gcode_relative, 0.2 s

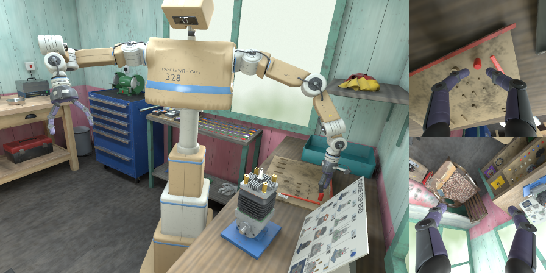R 404 -371 1212, 30 33 -89, -35 91 22, 120, tips 0 -68 146, 0 68 147. L 162 681 922, 0 -1 -100, 75 -66 0, 31, tips 0 24 146, 0 -24 146. Base. Camera 1174 189 1519, -93 -8 -36, -11 99 6

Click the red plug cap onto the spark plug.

T2 G91 G1 X-0.9 Y-0.2 Z-7.4 A0.2 B-0.4 C0.5 S31.1
